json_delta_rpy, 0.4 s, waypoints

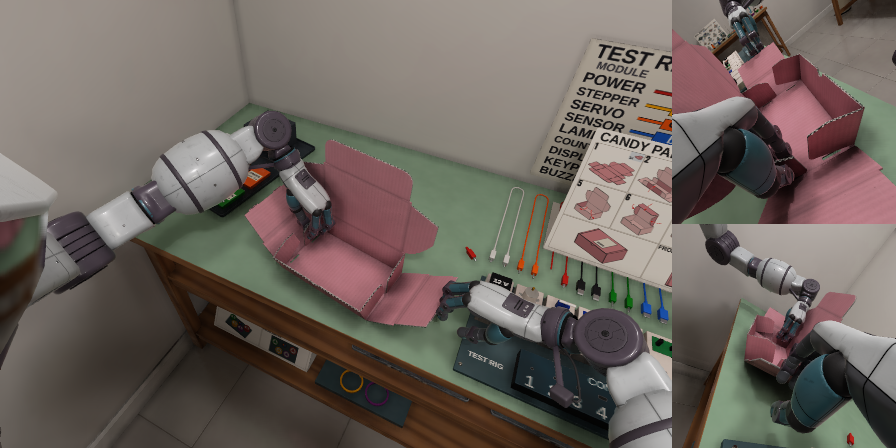R 605 -189 886, 12 41 -90, 24 87 43, 27, tips 22 34 153, 30 82 154, 6 83 155. L 713 194 846, 1 -1 -100, 14 99 -1, 0, tips 21 -49 152, 32 -65 154, 6 -67 153. Base. Camera 151 -163 1558, 62 31 -72, 46 -89 1

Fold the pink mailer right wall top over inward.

{"right": {"position": {"x": 9.2, "y": 56.2, "z": 14.1}, "rotation": {"roll": -1.5, "pitch": 0.6, "yaw": -0.1}, "grip": 0.45, "thumb": {"thumb_x": -0.1, "thumb_y": -12.5, "thumb_z": 0.1}, "index": {"index_x": -0.3, "index_y": 14.7, "index_z": 0.6}, "middle": {"middle_x": 0.1, "middle_y": 13.7, "middle_z": 0.0}}, "left": {"position": {"x": -0.3, "y": 0.9, "z": -14.4}, "rotation": {"roll": -0.2, "pitch": 1.4, "yaw": -0.1}, "thumb": {"thumb_x": 5.2, "thumb_y": -33.7, "thumb_z": -16.2}, "index": {"index_x": -3.6, "index_y": 22.0, "index_z": -10.8}, "middle": {"middle_x": 0.4, "middle_y": 10.0, "middle_z": -4.0}}, "base": {"forward": 0.4, "left": -0.2, "turn_left": 0.0}}
